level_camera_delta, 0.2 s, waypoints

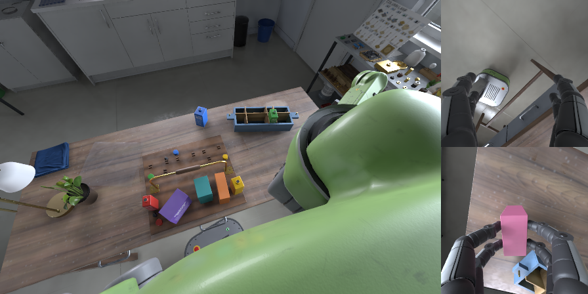R 523 652 490, 1 100 1, -78 1 -63, 36, tips 18 -26 146, 18 27 146, -18 26 146, -18 -26 146. L -534 647 -338, 0 100 0, -84 0 55, 126, tips 18 74 147, 18 -74 147, -18 -74 147, -18 74 147. Base. Head -30 60. Camera 772, 0 87 50, 100 0 0

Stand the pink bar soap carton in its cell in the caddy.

R500482500499499501485t500507498i500489497m500488497r500510497 L499501500500500500500 B501500500
